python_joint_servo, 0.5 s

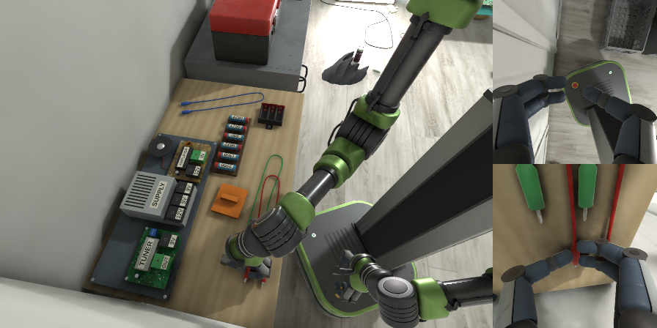R joints -30 9 93 154 75 65, 529 19 852, 3 22 -97, -87 48 8, 5, tips 0 -11 128, 12 10 130, -12 11 131. L joints -11 -29 109 43 -81 62, 281 99 742, 23 -11 -97, -43 -90 0, 21, tips 0 19 130, 12 -19 130, -12 -19 130. Torso joints 660. Base. Camera 550 135 1585, -13 -50 -86, -95 30 -3
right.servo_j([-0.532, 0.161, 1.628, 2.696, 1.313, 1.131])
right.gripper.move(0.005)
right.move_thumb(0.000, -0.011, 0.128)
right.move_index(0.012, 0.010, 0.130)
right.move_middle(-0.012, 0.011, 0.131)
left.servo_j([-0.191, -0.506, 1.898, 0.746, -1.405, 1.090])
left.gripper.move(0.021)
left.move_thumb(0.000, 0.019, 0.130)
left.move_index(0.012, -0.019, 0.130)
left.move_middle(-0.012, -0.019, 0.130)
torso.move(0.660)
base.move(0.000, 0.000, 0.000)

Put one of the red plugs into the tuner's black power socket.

right.servo_j([-0.534, 0.166, 1.670, 2.698, 1.357, 1.106])
right.gripper.move(0.000)
right.move_thumb(0.000, -0.009, 0.127)
right.move_index(0.012, 0.008, 0.129)
right.move_middle(-0.012, 0.008, 0.130)
left.gripper.move(0.022)
left.move_thumb(0.000, 0.020, 0.130)
left.move_index(0.012, -0.019, 0.131)
left.move_middle(-0.012, -0.019, 0.131)
